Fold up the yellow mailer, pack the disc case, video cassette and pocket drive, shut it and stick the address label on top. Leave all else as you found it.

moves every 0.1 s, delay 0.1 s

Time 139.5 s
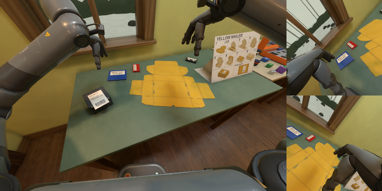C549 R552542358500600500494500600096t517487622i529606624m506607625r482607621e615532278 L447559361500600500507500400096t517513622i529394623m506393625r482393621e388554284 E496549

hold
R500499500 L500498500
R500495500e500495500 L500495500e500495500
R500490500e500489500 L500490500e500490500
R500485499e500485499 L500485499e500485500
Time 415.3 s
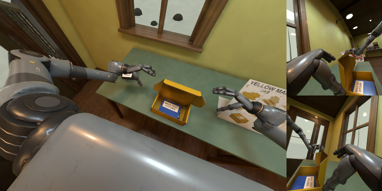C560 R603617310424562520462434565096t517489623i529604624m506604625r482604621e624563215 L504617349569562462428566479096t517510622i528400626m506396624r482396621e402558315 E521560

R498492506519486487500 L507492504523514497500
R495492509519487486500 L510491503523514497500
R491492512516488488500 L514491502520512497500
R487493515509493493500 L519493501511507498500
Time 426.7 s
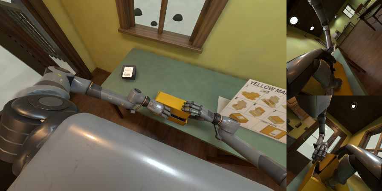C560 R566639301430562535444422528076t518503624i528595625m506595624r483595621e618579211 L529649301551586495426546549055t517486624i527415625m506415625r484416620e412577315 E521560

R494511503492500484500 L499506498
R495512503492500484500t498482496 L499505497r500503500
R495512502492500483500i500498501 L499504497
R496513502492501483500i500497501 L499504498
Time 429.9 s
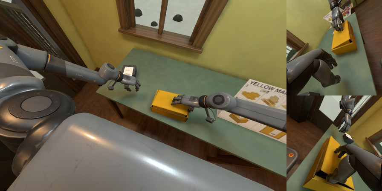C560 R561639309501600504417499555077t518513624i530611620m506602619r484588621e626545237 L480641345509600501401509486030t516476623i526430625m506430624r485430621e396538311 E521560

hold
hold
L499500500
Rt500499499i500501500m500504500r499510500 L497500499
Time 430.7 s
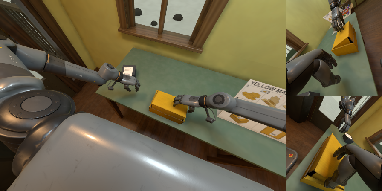C560 R561639308501600504417499555079t517499623i528594625m506595625r483595621e625545236 L480641344508600501401508486030t516476623i526430625m506430624r485430621e396538309 E521560

hold
R501501493
R503502487i500500499
R503503488 L501500500
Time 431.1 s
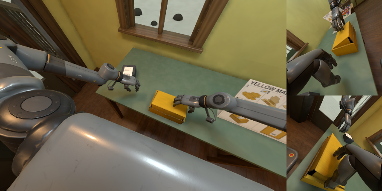C560 R561639307501600503417499555081t517498624i528597625m506595624r483595621e625544235 L480641344508600501401508486030t516476623i526430625m506430624r485430621e395538309 E521560

R503503494i500498500
R501502498500500500500i500497501
Ri500496501
Ri500495501
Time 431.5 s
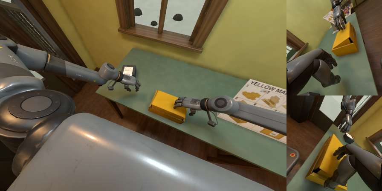C560 R562640305501600504417499555082t517498624i528598624m506595624r483595621e625544233 L480641344508600501401508486030t516476623i526430625m506430624r485430621e395538309 E521560

R500500500500500500500
Ri500495501
hold
hold
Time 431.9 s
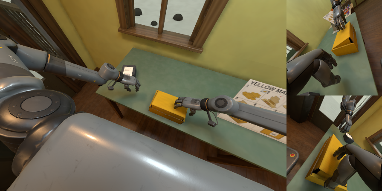C560 R562639305500600504417498555080t517498624i528595625m506595624r483595621e625544233 L480641344508600501401508486030t516476623i526430625m506430624r485430621e395538309 E521560

hold
R502503496
R503506493
R502508494
R501508497
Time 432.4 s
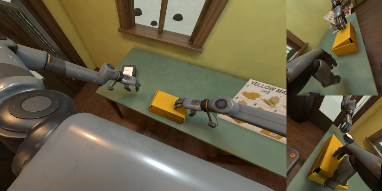C560 R563640303501600504417498555080t517498624i528594625m506595624r483595621e626544231 L480641344508600501401508486030t516476623i526430625m506430624r485430621e396538309 E521560

R500509499499499499500
R500509500
R500509500
R501508500
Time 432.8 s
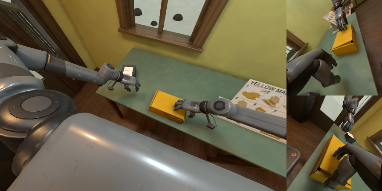C560 R563644302501600503416499555080t517498624i528594625m506595624r483595621e626546232 L480641344508600501401508486030t516476623i526430625m506430624r485430621e395538309 E521560

R501506500
R500505501i500499500
R500504501
R501503500
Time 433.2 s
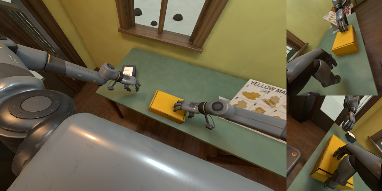C560 R562647303501600503416499555079t517498624i528593625m506595624r483595621e625548233 L480641345508600501401508486030t516476623i526430625m506430624r485430621e395538309 E521560

R501502500i500501500
hold
hold
R500502501i500501500
R500504501
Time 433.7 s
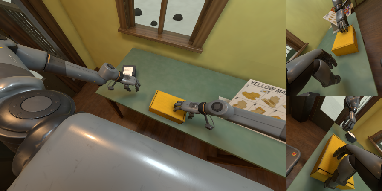C560 R563647303501600503416499555080t517498624i528594625m506595624r483595621e625549233 L480641345508600501401508486030t516476623i526430625m506430624r485430621e395538309 E521560

Rm500500501
R501504500
hold
hold
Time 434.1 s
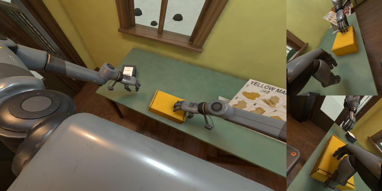C560 R562648303501600504416498555080t517498624i528595625m506594624r483595621e625549233 L480641345508600501401508486030t516476623i526430625m506430624r485430621e396538309 E521560

R501505500m500501501
hold
hold
hold
R501498500499500499500t500506500i500496500m500494501r500495500
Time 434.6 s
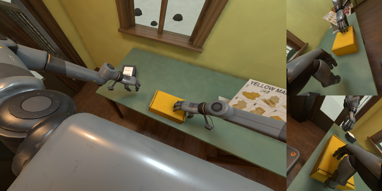C560 R562648303500600504416498555080t517498624i528595625m506594624r483595621e625550233 L480641345508600501401508486030t516476623i526430625m506430624r485430621e396538309 E521560

R502494499t500511500i499490500m500488501r501490500
R501483500t500512500i499489500m500488500r501489500
R503473499t500511500i499490500m500488500r501489500
R517473492t500511500i499489500m500488500r501488500
